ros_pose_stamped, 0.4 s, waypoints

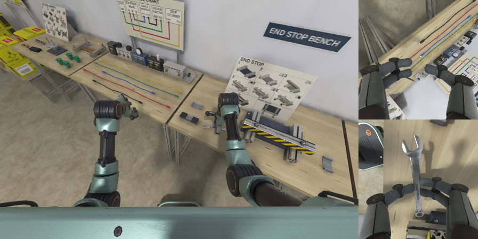R 544 -218 903, 3 -2 -100, 98 -21 3, 8, tips 0 -15 130, 12 10 131, -12 10 131. L 592 250 1037, 70 2 -72, 61 50 61, 23, tips 0 21 130, 12 -19 131, -12 -19 130. Base. Head 0 54. Camera 127 0 1572, 58 0 -81, 0 -100 0
right_pose: {position: {x: 0.5443, y: -0.2177, z: 0.9032}, orientation: {x: 0.778, y: 0.628, z: 0.005, w: 0.019}}
right_gripper: {position: 0.0076}
right_thumb: {thumb_x: 0.0000, thumb_y: -0.0146, thumb_z: 0.1296}
right_index: {index_x: 0.0115, index_y: 0.0102, index_z: 0.1305}
right_middle: {middle_x: -0.0115, middle_y: 0.0101, middle_z: 0.1307}
left_pose: {position: {x: 0.5921, y: 0.2502, z: 1.0374}, orientation: {x: 0.460, y: 0.805, z: 0.196, w: 0.320}}
left_gripper: {position: 0.0225}
left_thumb: {thumb_x: 0.0000, thumb_y: 0.0205, thumb_z: 0.1296}
left_index: {index_x: 0.0115, index_y: -0.0191, index_z: 0.1307}
left_middle: {middle_x: -0.0115, middle_y: -0.0191, middle_z: 0.1303}
base: {forward: 0.0000, left: 0.0000, turn_left: 0.000}
head: {pan: -0.001, tilt: 0.948}

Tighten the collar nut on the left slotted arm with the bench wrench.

right_pose: {position: {x: 0.5721, y: -0.2767, z: 0.9630}, orientation: {x: 0.531, y: 0.841, z: 0.015, w: 0.103}}
right_gripper: {position: 0.0000}
right_thumb: {thumb_x: 0.0000, thumb_y: -0.0076, thumb_z: 0.1258}
right_index: {index_x: 0.0115, index_y: 0.0040, index_z: 0.1277}
right_middle: {middle_x: -0.0115, middle_y: 0.0039, middle_z: 0.1278}
left_pose: {position: {x: 0.5920, y: 0.2505, z: 1.0372}, orientation: {x: 0.460, y: 0.805, z: 0.196, w: 0.320}}
left_thumb: {thumb_x: 0.0000, thumb_y: 0.0209, thumb_z: 0.1296}
left_index: {index_x: 0.0115, index_y: -0.0192, index_z: 0.1306}
left_middle: {middle_x: -0.0115, middle_y: -0.0192, middle_z: 0.1302}
head: {pan: -0.003, tilt: 0.947}
